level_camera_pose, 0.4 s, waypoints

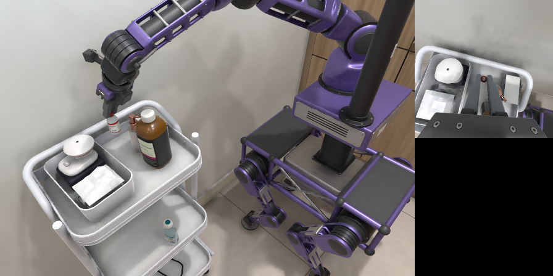R -289 479 628, -43 85 30, 60 1 80, 14. Camera 1404, -3 69 73, 100 5 0
R428620407457585530560501580014

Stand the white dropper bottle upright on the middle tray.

R448618372448580531553501585000
